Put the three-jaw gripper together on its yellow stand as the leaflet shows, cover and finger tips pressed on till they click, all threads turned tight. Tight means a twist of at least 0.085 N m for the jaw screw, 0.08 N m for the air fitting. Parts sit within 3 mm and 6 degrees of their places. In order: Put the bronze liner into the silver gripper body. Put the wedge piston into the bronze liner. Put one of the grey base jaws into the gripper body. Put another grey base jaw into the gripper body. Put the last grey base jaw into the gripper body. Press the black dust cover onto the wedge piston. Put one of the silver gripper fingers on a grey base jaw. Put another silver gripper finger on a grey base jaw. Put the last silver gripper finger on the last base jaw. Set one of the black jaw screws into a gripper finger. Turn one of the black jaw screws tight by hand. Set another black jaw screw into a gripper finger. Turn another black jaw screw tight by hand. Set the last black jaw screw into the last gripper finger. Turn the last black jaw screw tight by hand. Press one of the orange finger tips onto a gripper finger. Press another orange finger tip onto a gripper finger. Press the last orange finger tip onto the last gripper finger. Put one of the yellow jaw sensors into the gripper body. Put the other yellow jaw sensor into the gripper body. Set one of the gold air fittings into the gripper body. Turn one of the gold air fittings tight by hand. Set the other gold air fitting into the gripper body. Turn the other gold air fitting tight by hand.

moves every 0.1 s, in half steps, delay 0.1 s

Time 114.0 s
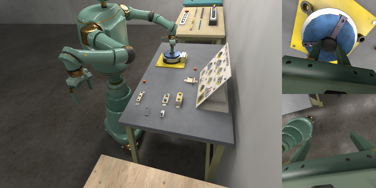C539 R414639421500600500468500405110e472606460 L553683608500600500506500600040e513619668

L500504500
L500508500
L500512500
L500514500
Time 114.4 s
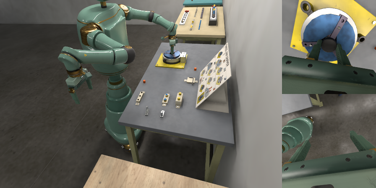C539 R414639421500600500468500405110e472606460 L553683608501600500506500600040e513619668

hold
hold
L500508500
L500502500
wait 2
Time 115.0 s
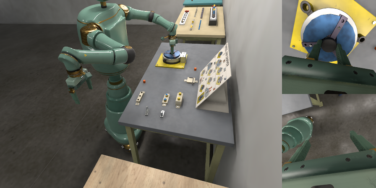C539 R414639421500600500468500405110e472606460 L553683608500600500506500600040e513619668

hold
L500500500
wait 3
L500500500500500500512
hold
hold
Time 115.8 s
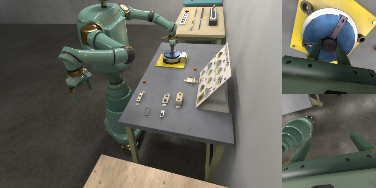C539 R414639421500600500468500405110e472606460 L553683608500600500506500600052e513619668

hold
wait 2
L499476501
L500456506500492500500
L507456534500458500500
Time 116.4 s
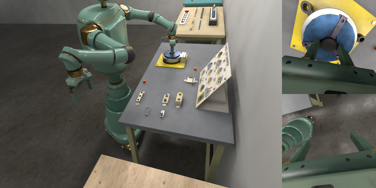C539 R414639421500600500468500405110e472606460 L553681608500600500506500600052e513618669

L516466566500420500474
L521474587500408500500
L523482597500410500500
L524486601500414500500
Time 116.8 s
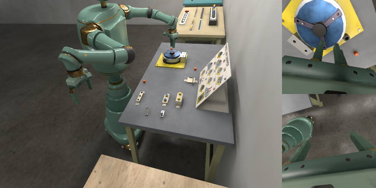C539 R414639421500600500468500405110e472606460 L557673624501600500450501587026e507610679

L526490605501414501500
L526494608501414501500
L526498608500416500500
L521502601500420500500
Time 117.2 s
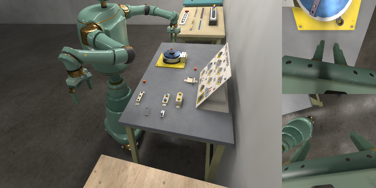C539 R414639421500600500468500405110e472606460 L562671647500600500407500537026e501606686

L519506588500428500500
L517510570501442499500
L512512552501454499500
L505506527503474500500
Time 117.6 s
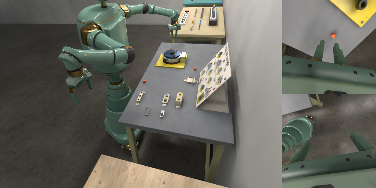C539 R414639421500600500468500405110e472606460 L566673665500600500401500487026e498605688

hold
L500500500500500500500
hold
hold
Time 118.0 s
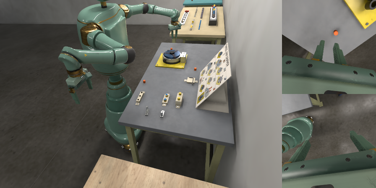C539 R414639421500600500468500405110e472606460 L566673667500600500402500479026e498605688

hold
L499498499 B501502493
B504506482
B506511470
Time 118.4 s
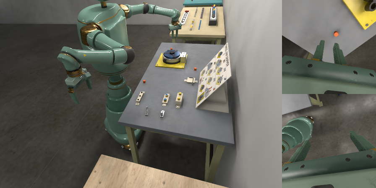C539 R411639422500600500465500406110e470606460 L570673664500600500402500482026e503605687

B508515459
B511518449
B513520440
B514522433
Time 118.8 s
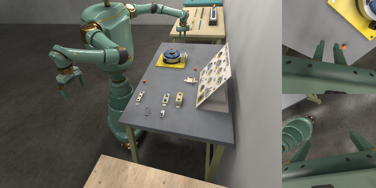C539 R396639432500600500451500413110e460606459 L589673646500600500400500497026e526605679

B515525428
B516526425
B516526424
B516525426
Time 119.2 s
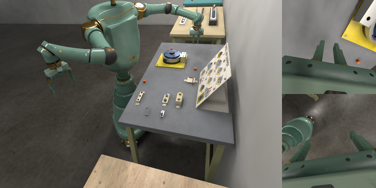C539 R378638447500600500435500424110e448606461 L610673619500600500401500517026e550605666

B515523430
B513521436
B512519444
B510516454
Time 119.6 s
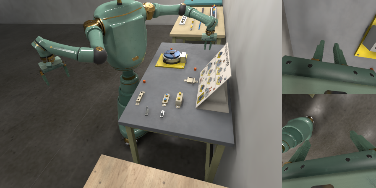C539 R361639468500600500420500441110e431606467 L626673583500600500408500539026e582605639

B507513465
B504508477
B502504489
hold
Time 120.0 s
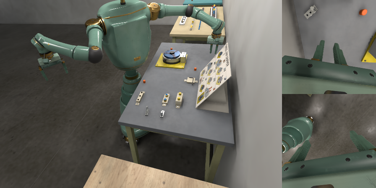C539 R357639476500600500415500447110e426606469 L630673571500600500411500546026e590605630

hold
hold
L505510483490492505500
L510522463482484508500
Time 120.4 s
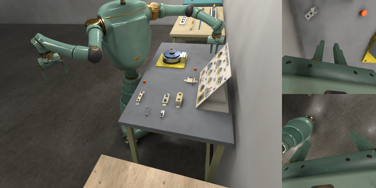C539 R357639476500600500415500447110e426606469 L630674569499600497410500544026e590606629

L513532450476480511500
L517536443471476511500
L520536440466474510500
L519534441466474510500
